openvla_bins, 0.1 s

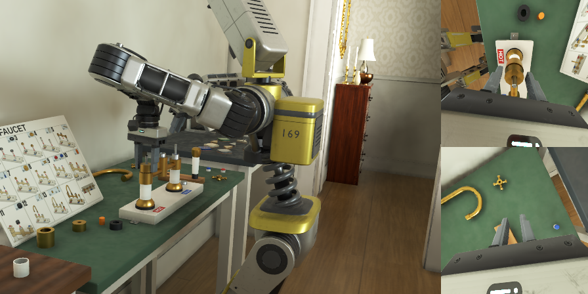R -181 -70 1859, -40 82 42, 57 -13 81, 24. L -218 56 1373, -6 98 20, -84 -16 51, 48. Base. Camera 502, 6 -98 -20

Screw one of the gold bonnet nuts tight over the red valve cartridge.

128 128 128 128 128 128 55 128 128 128 128 127 128 19 128 128 128
